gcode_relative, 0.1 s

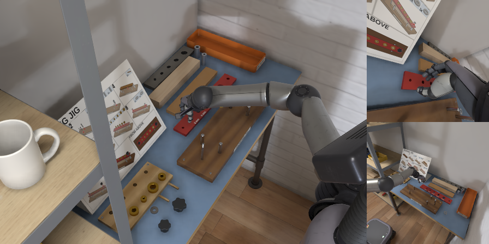R 574 -444 91, 0 0 -100, 71 -71 0, 25, tips 12 21 105, 20 58 105, 5 58 106, -8 34 55. Base. Camera 207 437 1113, 27 -62 -74, -92 -40 0

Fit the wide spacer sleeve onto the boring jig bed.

G91 G1 X-0.4 Y0.4 Z0.4 A0.0 B0.0 C0.0 S24.5
M100 (base) 1.7 -5.9 -0.1
